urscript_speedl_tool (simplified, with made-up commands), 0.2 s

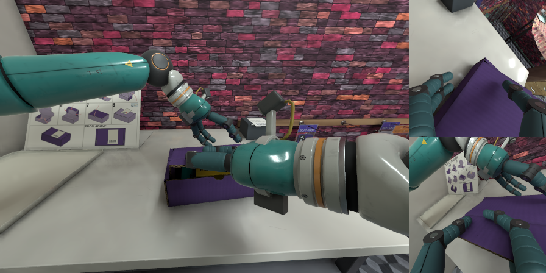R -5 125 206, -67 32 67, 74 34 58, 19, tips 0 -19 145, 12 17 147, -12 17 147. L 47 158 350, 65 76 9, 59 -43 -69, 88, tips 0 53 145, 12 -52 147, -12 -52 146. Base. Camera 251, 0 39 92, 100 0 0

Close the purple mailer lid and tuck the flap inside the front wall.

right: speedl(in_tool([0.003, 0.000, -0.001, 0.00, 0.02, -0.04]), a=5)
right: rq_move(217)
right: set_thumb([0.000, 0.000, 0.000])
right: set_index([0.000, 0.000, 0.000])
right: set_middle([0.000, 0.000, 0.000])
left: speedl(in_tool([0.000, 0.000, 0.000, 0.00, 0.00, 0.00]), a=5)
left: rq_move(76)
left: set_thumb([0.000, 0.000, 0.000])
left: set_index([0.000, 0.000, 0.000])
left: set_middle([0.000, 0.000, 0.000])
set_base([0.000, 0.000, 0.00])
